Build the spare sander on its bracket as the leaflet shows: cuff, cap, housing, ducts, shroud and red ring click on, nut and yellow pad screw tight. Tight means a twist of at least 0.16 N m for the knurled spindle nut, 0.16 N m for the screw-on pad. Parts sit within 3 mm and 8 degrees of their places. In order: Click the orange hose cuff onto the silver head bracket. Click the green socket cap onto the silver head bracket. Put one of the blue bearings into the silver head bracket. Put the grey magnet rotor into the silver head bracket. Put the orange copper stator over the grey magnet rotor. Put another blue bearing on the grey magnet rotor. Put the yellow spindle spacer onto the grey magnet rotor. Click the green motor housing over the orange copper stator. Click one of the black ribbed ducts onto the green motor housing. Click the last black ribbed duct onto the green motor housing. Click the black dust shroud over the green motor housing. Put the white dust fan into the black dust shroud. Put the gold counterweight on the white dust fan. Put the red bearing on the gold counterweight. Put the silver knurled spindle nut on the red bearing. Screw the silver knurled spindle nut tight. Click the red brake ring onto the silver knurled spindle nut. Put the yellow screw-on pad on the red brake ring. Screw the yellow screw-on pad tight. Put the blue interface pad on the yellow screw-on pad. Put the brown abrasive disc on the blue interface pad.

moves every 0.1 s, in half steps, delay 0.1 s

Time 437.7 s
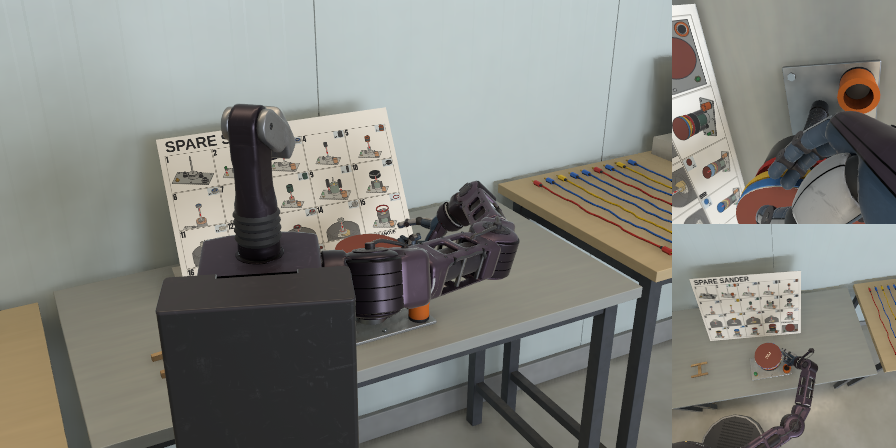C524 R531685648410507542507600497020t512522604i520556605m505556605r492534556l482533550e563655562

hold
hold
R497496497
hold
hold
R499498498
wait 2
R504490501497500497500
R508478502496500493500
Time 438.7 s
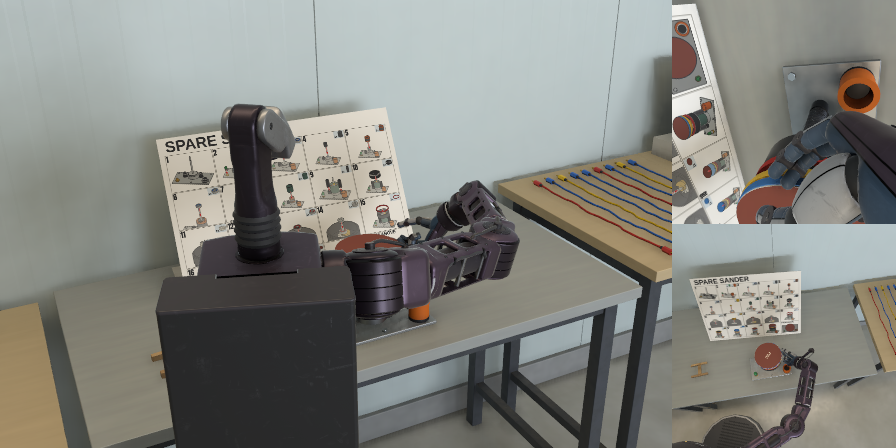C524 R531685648410507542507600497020t512522604i520556605m505556605r492534556l482533550e563654561

R496458499492500483500
R474446489490500476500
R440456475491500479500e515464490
R414482466495500488500e516480486
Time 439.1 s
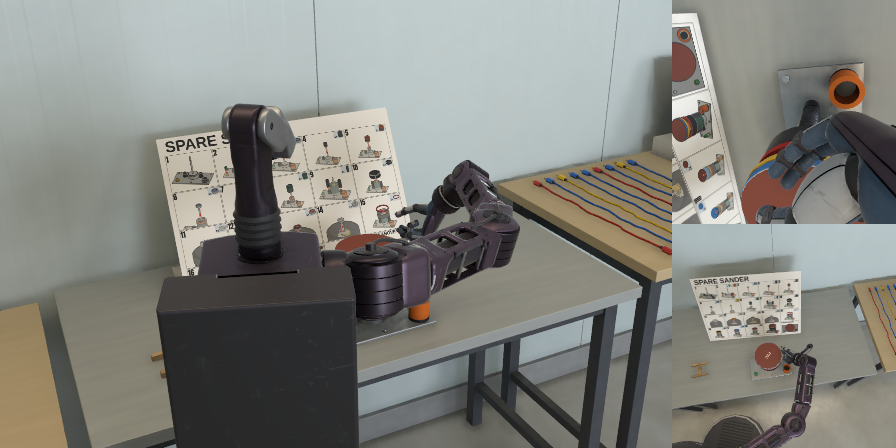C524 R529678647411520542518598491020t512522604i520555605m505556605r492534556l482533550e563649563

R400498462498500493500
R402502463497500495500
R431510473
R463520484
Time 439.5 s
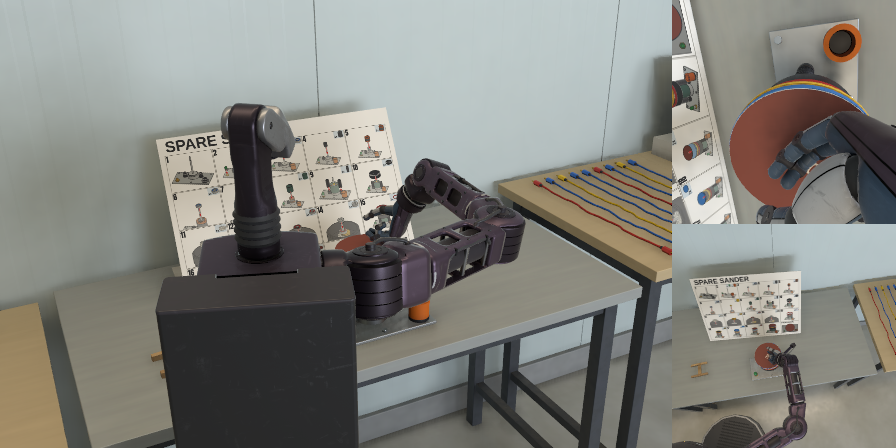C524 R511677641413526542523597489020t512522604i520555605m505556605r492534556l482533550e565646561

R489522493
R497516497
hold
R496506499
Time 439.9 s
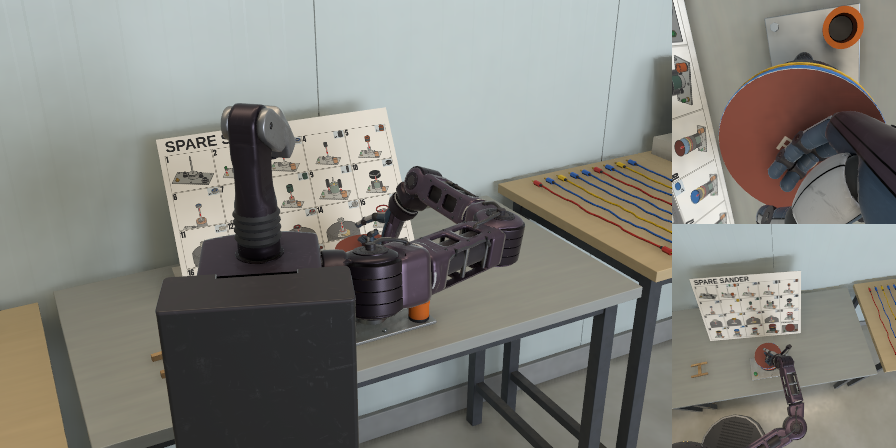C524 R508680639413526542523597489019t512522604i520555605m505553605r492534556l482533550e565648561

hold
Rm500504501
Rm500505501
R496498499t500489500i500512500m500519500
R496486499t500477500i500524500m499531499
R505472495500500500500t500477500i500523500m499534498
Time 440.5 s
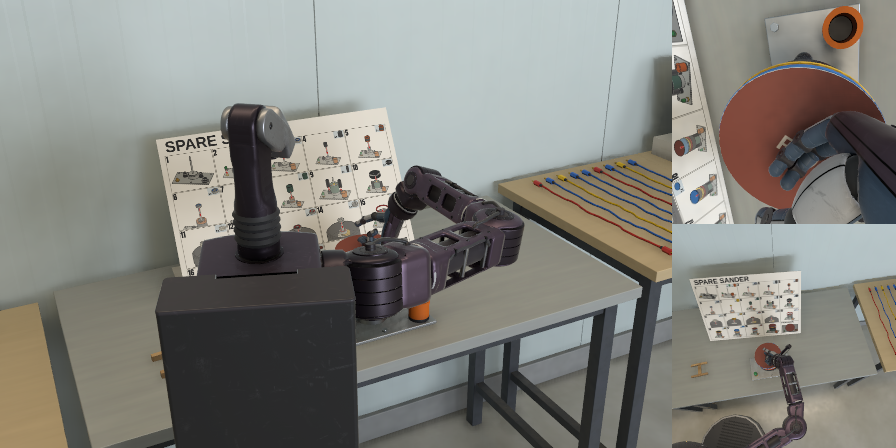C524 R508680639413526541523597489029t512518604i520561606m505558605r492534556l482533550e565648561

R522464487m499534495
R546464477m499524494
R569472467m500515495
R584478459m501496501
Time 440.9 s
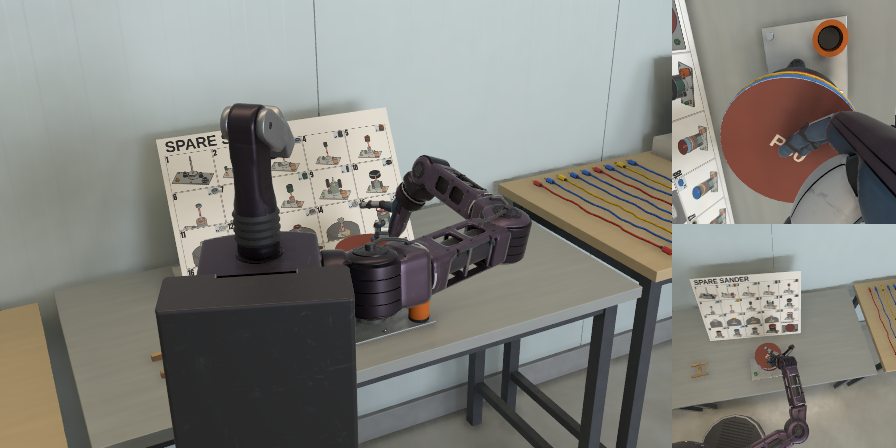C524 R514674637413526542524596489077t512498604i520580605m504596601r492534556l482533550e567645558

R587484455m501486505
R589486454m501484505
R589486456
R586486457
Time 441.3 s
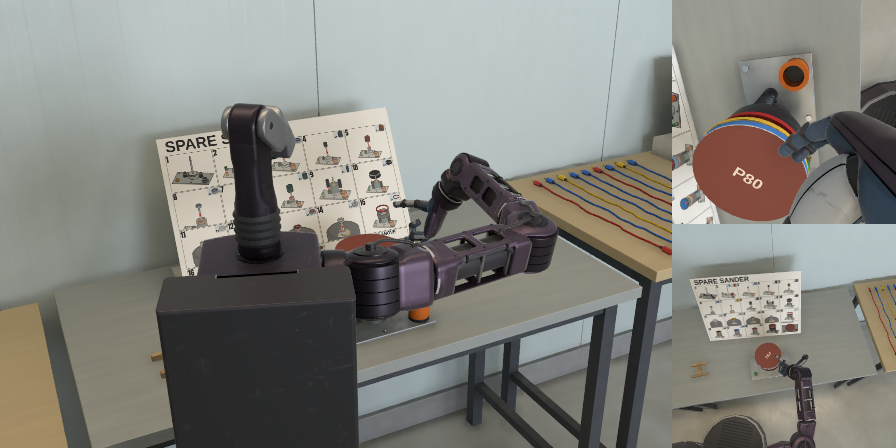C524 R532671628413526542523597489071t512498604i520580605m505584605r492534556l482533550e576644547

R586486457
R575488462
R553492473
R530494483
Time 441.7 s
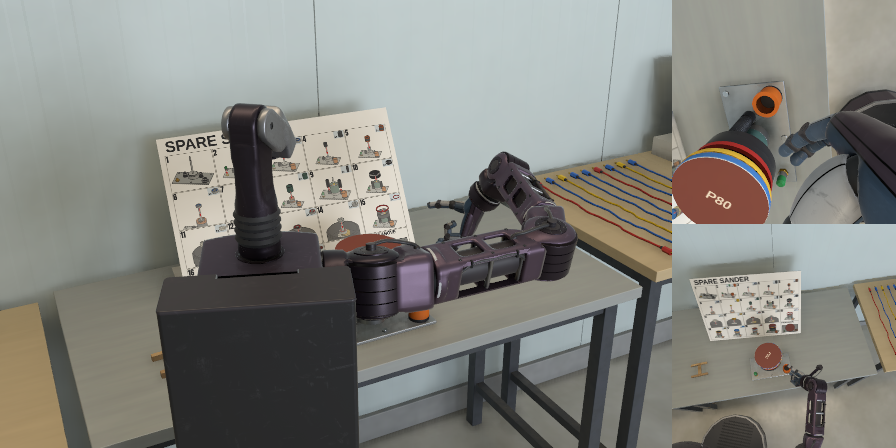C524 R547668621413526542523597489070t512498604i520580605m506581605r492534556l482533550e581642538

R510498492
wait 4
R498500499
R498500501
hold
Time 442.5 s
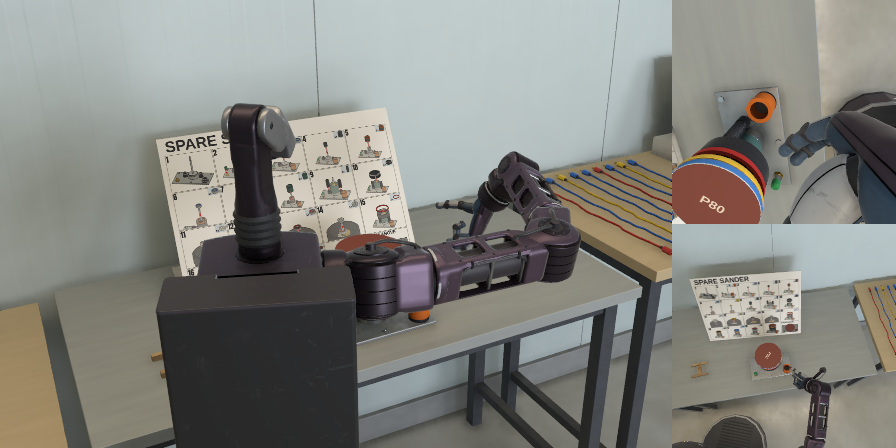C524 R551668619413526541523597489070t512498604i520580605m506581605r492534556l482533550e581642536

hold
hold
hold
hold
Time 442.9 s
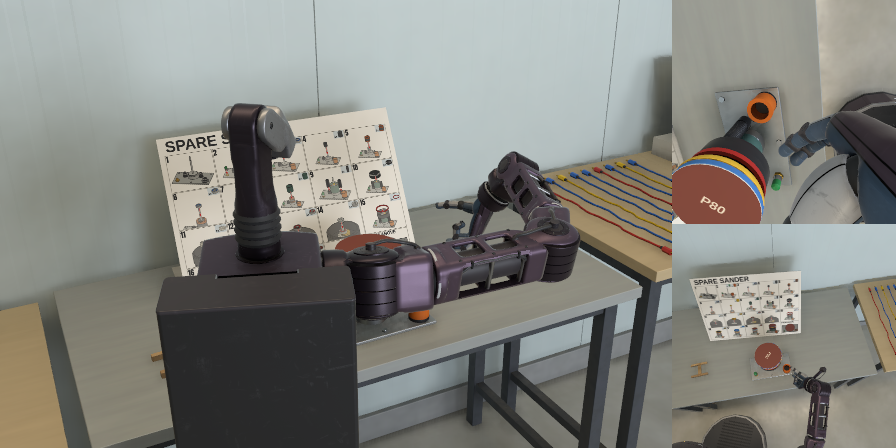C524 R551668619413526541523597489070t512498604i520580605m506581605r492534556l482533550e581642536

hold
hold
hold
hold
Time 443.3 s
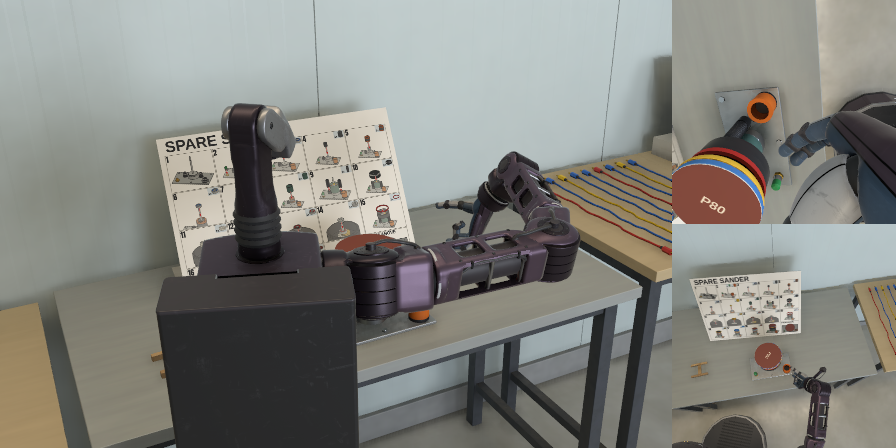C524 R551668619413526541523597489070t512498604i520580605m506581605r492534556l482533550e581642536

hold
hold
hold
hold
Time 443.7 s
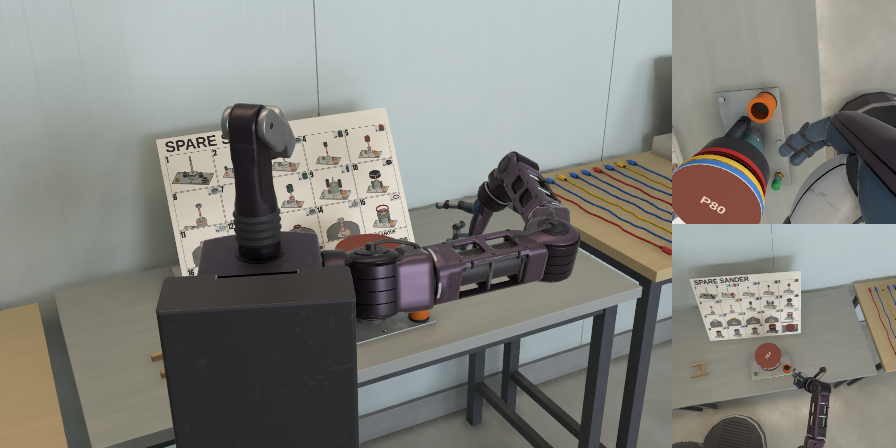C524 R551668619413526541523597489070t512498604i520580605m506581605r492534556l482533550e581642536

done
